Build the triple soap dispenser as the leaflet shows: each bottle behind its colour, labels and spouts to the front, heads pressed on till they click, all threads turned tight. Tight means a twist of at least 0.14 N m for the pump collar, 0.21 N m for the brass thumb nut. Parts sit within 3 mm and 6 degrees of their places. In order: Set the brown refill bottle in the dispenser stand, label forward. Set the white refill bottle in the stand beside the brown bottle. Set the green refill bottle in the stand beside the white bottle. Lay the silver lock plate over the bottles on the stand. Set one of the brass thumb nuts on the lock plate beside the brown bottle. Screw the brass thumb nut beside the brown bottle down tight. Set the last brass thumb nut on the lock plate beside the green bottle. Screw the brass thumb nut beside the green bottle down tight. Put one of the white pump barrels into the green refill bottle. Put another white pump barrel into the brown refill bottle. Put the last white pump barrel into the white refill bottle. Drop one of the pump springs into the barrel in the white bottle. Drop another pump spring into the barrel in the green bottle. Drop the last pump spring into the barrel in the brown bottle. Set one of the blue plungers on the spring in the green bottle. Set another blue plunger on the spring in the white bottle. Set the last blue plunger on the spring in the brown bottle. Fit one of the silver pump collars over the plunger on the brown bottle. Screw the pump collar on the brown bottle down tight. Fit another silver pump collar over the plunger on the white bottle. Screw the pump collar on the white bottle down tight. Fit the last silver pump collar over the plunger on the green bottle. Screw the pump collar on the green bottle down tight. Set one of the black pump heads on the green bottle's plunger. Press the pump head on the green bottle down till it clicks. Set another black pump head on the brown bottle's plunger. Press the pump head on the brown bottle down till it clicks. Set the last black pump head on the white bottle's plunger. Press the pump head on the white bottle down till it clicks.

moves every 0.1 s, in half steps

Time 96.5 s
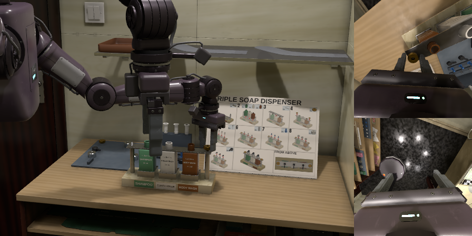C516 R490573458500600500516500401110e415490453 L527646655500600501422499563036e440591630

L496498501500396500500
L496498501500394500500
L496498501500394500500
L496498499500396500500
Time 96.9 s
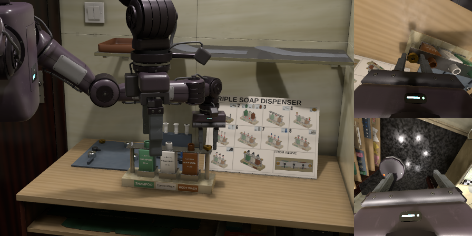C516 R490573458500600500516500401110e415490453 L527646655499600500401499485036e443587628

L496498499500396500500
L496498501500396500500e524468491
L496498501500396500500
L496498501500396500500
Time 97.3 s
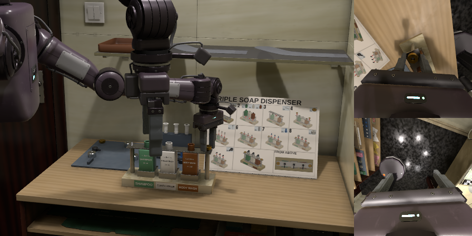C516 R490573458500600500516500401110e415490454 L527646654500600499443499418036e448581626

L496498501500394500500
L494498500501394502500
L494496500501396502500
L496496501502420499500
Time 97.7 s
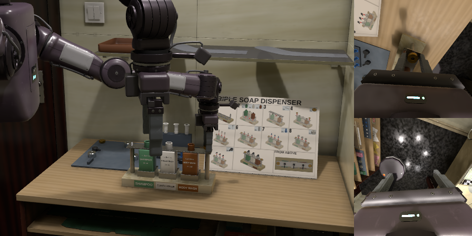C516 R490573458500600500516500401110e415490454 L527646654499600499521499402036e453573625

L496498501502464499500
L494498502500492500500
hold
L494498502500502500487
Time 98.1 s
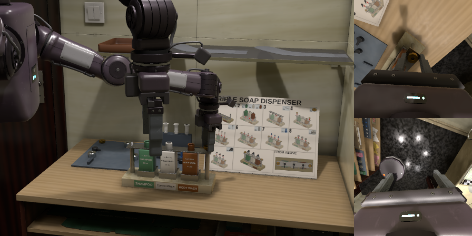C516 R490573458500600500516500401110e415490454 L527646655500600500537500407036e453572625

hold
hold
hold
hold
